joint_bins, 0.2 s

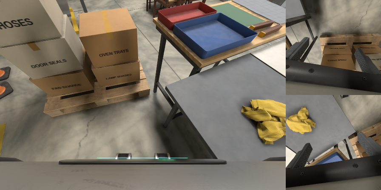R joints 6 133 27 112 -38 98 -145, 286 -283 420, 0 0 -100, 0 100 0, 110. L joints 133 18 -111 74 -50 97 -130, 456 89 397, 0 0 -100, 0 100 0, 110. Torso joints 409. Base. Head 0 58. Camera 108 0 468, 53 0 -85, 0 -100 0

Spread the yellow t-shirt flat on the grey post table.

129 128 128 129 128 128 129 255 129 129 128 130 128 128 129 255 128 131 128 119 128 128
